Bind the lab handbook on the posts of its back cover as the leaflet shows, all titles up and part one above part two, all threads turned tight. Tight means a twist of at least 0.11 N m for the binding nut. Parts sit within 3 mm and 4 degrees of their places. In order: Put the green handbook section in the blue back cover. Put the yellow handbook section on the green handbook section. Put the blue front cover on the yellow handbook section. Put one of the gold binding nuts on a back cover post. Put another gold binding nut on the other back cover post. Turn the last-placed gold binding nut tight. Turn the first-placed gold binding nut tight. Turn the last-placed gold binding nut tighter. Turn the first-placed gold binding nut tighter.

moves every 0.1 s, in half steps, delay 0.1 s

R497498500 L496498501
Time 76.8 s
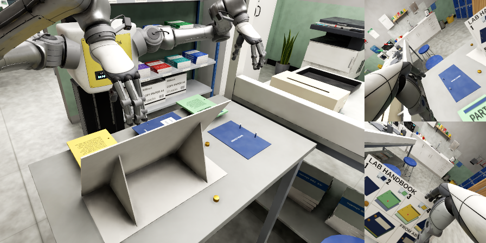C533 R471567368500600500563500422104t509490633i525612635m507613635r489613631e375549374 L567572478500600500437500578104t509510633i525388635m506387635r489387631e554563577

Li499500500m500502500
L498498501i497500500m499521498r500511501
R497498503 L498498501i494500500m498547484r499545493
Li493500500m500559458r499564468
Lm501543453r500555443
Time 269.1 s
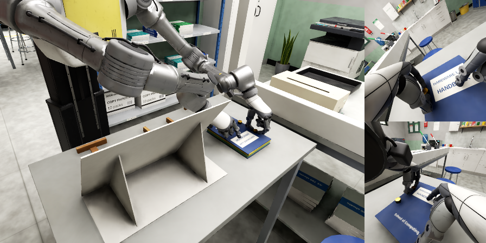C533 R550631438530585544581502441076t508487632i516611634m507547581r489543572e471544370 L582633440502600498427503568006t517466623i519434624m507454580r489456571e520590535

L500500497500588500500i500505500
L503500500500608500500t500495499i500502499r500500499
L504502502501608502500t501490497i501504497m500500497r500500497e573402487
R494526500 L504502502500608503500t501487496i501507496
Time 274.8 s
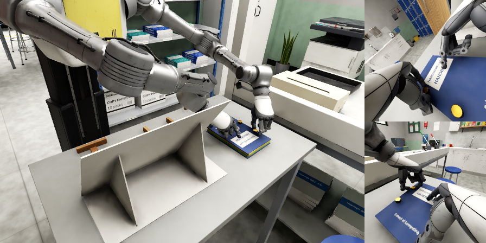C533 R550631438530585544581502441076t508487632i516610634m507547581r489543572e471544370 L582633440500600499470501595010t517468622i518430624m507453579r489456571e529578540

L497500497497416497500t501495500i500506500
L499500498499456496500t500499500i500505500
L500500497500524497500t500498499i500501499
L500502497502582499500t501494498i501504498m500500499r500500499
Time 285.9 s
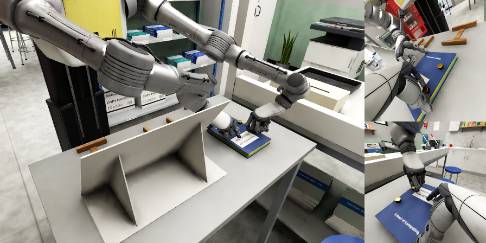C533 R550631438530585544581502441075t508487632i516610635m507547581r489543572e471544370 L582633439497600499598503521009t517467622i518430623m507453574r489457566e539560485

Lt500502500m500500504r500500504
L495498504i500499501m500500504r500500504
Lm499500503r500500503
Lt500501501m499500502r500500502
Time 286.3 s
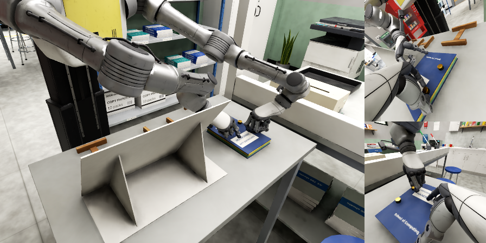C533 R550631438530585544581502441075t508487632i516610635m507547581r489543572e471544370 L582633439497600499598503521011t517469622i518430623m507453578r489457569e540561486

hold
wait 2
L497500500500496500500
L497500500500462500500
L497500500500418500500
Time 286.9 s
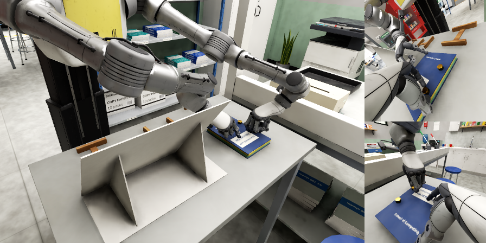C533 R550631438530585544581502441075t508487632i516610635m507547581r489543572e471544370 L582633439497600499597503524012t516469622i518429624m506453580r489457571e540563491

L498500507500390500500
L498500507497382500500
L498498504497380500500
L498498501497382500500
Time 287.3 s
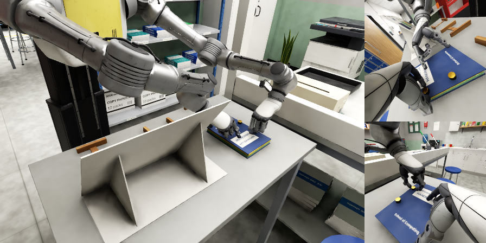C533 R550631438529585544581502441075t508487632i516610635m507547581r489543572e471544370 L582633440499600499562502578012t516470622i518429624m506453580r489457571e535576513

L497500500496382498500
L497500500496382498500t500498500i499501500e413582543
L496500498496382498500t501495500i500505500
L496500498497384497500t501494500
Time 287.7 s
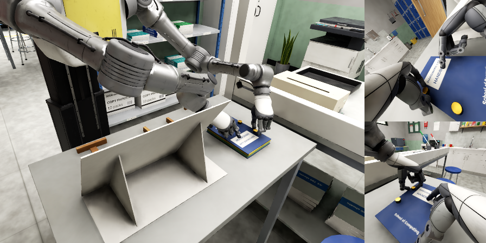C533 R550630438529585544581502441075t508487632i516610635m507547581r489543572e471544370 L582632440500600498474502597011t516469623i518429624m506453580r489457571e516595528

L496500498499410496500t501494500i501506500
L496498498500446497500t501494500i501506500
L499500498500510497500t500499499i500502499
L500502497502572499500t500496498i500505497e557456539
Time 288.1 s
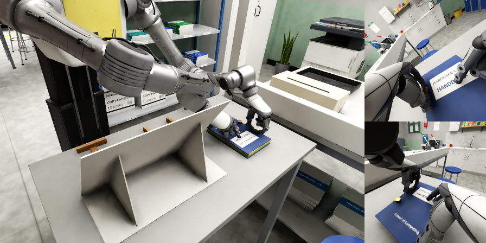C533 R550631438530585544581502441075t508487632i516610635m507547581r489543572e471544370 L582632440502600497429503570004t517464623i519433625m506454579r489457571e507602524

L503502500502610499500t501492497i501508496m500500497r500500497
L503500500500618500500t501490496i502511495e596412518
L503498500498618501500t501490497i502509496m500500496r500500497
L502498499500618503500t501491497m500500497r500500497
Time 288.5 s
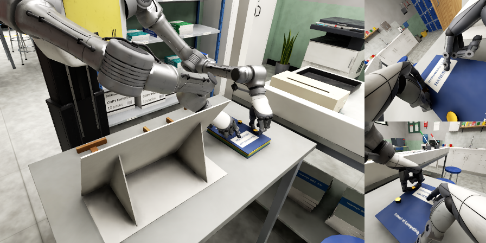C533 R550630438529585544581502441075t508487632i516610635m507547581r489543572e471544370 L582633440502600498485502599003t518463622i518434624m506453577r489457569e521591530

L502498496500618503500t500491498m500500497r500500497
R496524501 L502498496500618503500t500491498m500500497r500500497
L499498496500620503500t501491498m500500497r500499497
L499500496500618503500t501492498i501508497
